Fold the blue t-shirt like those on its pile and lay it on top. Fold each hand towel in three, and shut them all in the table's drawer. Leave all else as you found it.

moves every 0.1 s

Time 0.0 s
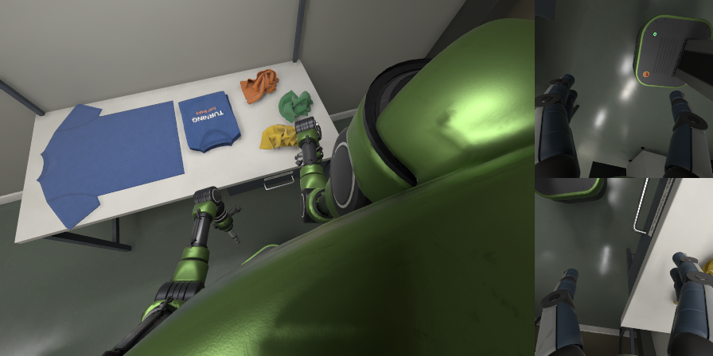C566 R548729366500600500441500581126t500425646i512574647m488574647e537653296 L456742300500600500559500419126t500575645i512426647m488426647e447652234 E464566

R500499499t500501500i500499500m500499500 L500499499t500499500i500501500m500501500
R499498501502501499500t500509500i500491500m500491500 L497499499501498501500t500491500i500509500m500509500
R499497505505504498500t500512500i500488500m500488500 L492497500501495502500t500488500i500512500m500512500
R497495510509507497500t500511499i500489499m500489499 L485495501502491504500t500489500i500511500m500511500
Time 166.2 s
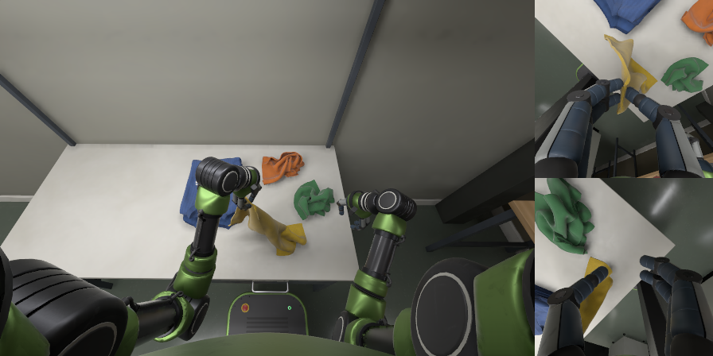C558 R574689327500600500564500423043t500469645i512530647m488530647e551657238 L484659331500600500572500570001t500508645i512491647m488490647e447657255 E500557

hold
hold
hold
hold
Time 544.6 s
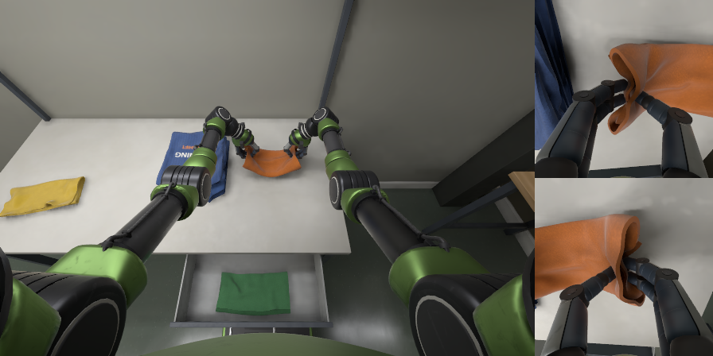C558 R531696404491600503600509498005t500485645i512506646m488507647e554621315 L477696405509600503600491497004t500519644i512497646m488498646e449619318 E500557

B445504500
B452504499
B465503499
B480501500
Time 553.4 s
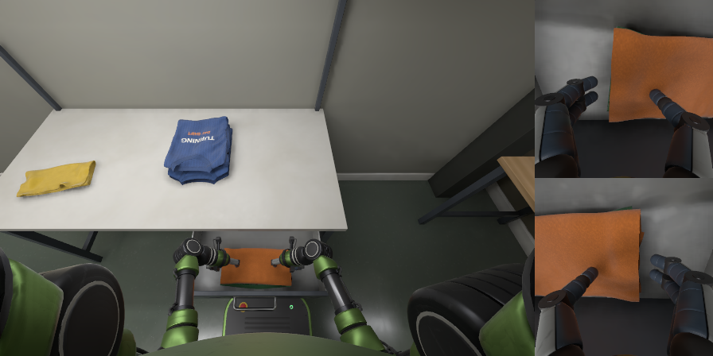C558 R519743298490599500599510500072t500455646i512544647m488544647e560654221 L456743298511599500599489500072t500545646i512456647m488456647e449654221 E500557

R504500499 L496500499
R504500499 L496500499
R504500499 L496500499
R504500500 L496500500
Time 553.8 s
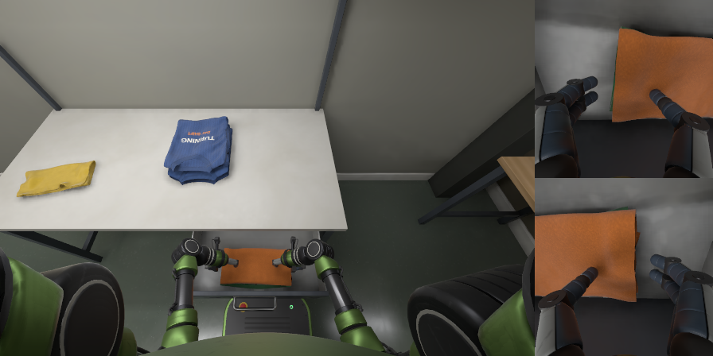C558 R520743297490599500599510500072t500455646i512544647m488544647e559654221 L454743298511599500599489500072t500545646i512456647m488456647e450654222 E500557

R504500500 L496500500
R504500500 L496499500
R504499500 L496499500
R504499499 L496499500
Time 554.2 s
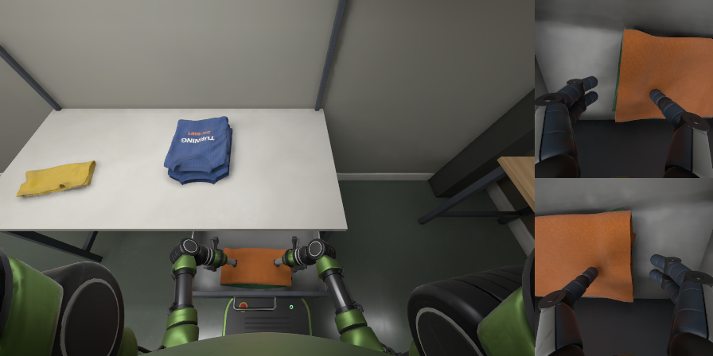C558 R522743298490599500599510500072t500455646i512544647m488544647e559654220 L453743298511599500599489499072t500545646i512456647m488456647e451654222 E500557

R503499499 L497500500
R502500499 L498500499
R501500500
hold
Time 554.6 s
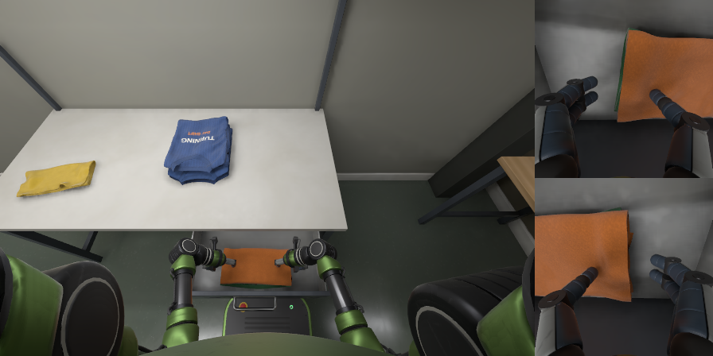C558 R523743297490599500599510500072t500455646i512544647m488544647e558654220 L452743298511599500599489500072t500545646i512456647m488456647e451654222 E500557

hold
hold
R500490499t500504500i500496500m500496500 L500490500t500496500i500504500m500504500
R500479499t500512500i500488500m500489500 L500479500t500488500i500512500m500512500
R501464499t500512500i500488500m500488500 L500464500t500488500i500512500m500512500
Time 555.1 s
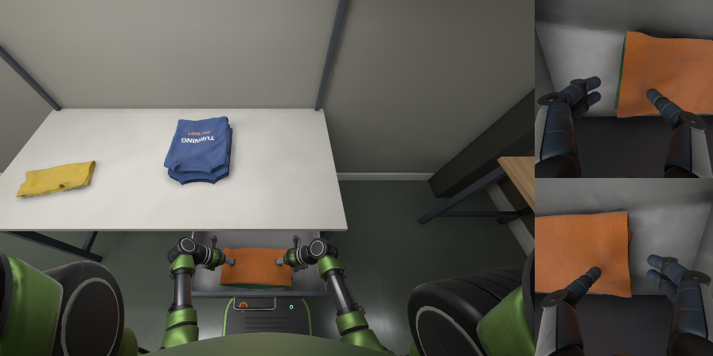C558 R523740297490599500599510500064t500459646i512540647m488540647e559653219 L452740298511599500599489500064t500541646i512460647m488460647e451654221 E500557

R501453500t500503499i500497499m500497499 L501453499t500497500i500503500m500503500
R502446500t500513497i500490498m500489498 L503446499t500487497i500510498m500510498
R502444500t500505499i500497499m500496499 L505444499t500496499i500503499m500503499
R503443500t500513498i500490499m500490499 L506444501t500488497i500510498m500510498
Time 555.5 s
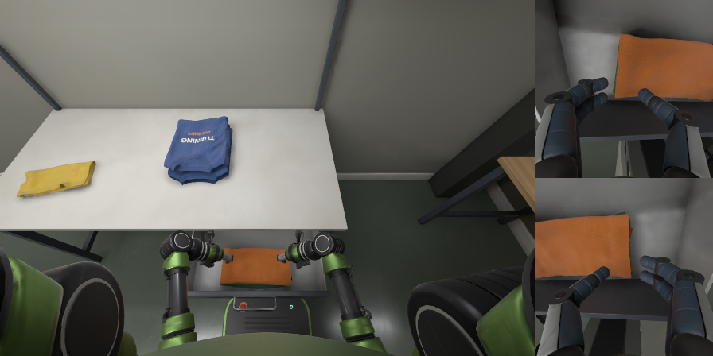C558 R523724298490599500599510500041t500472644i512530645m488529646e559652214 L453723298510599500599490500041t500529644i512471646m488470646e452652217 E500557

R504444502t500496501i500501501m500502501 L507444503t500503501i500498501m500499501
R505447511 L509447511
R506452522 L511451521t500506502i500496501
R507459534 L512459534
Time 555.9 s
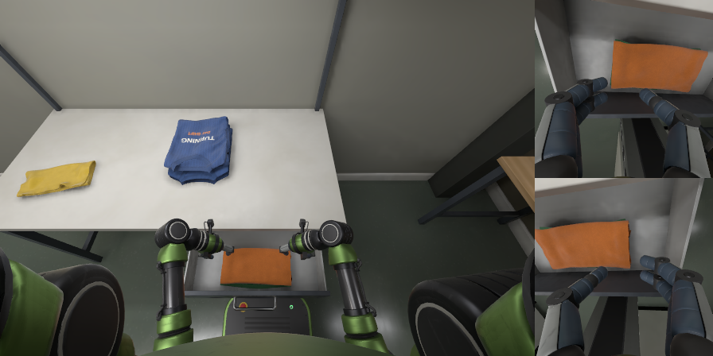C557 R525704302490599501599510500045t500468645i512530646m488531647e558652215 L456703302510599500599490500045t500531645i512469647m488470647e450652217 E500557

R507466542 L512466542
R507470547 L512470547
R507472549 L513472549
R507474550 L512474549
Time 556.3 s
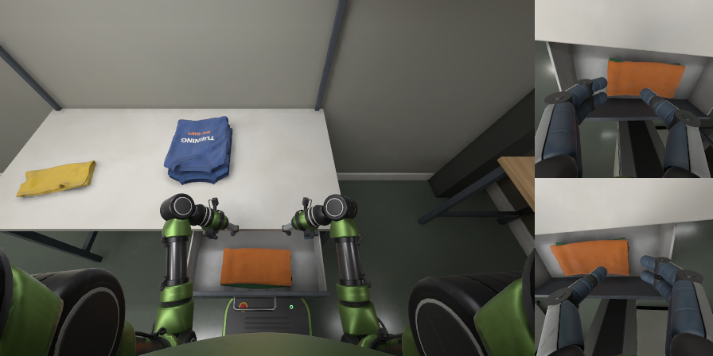C558 R527694315490599500599510500046t500468645i512531646m488531647e555656230 L460694315510599500599490500045t500532646i512469647m488469647e445656231 E500557

R507477550 L512477550
R506480551 L510480551
R505484553 L509484553
R504488555 L508488554
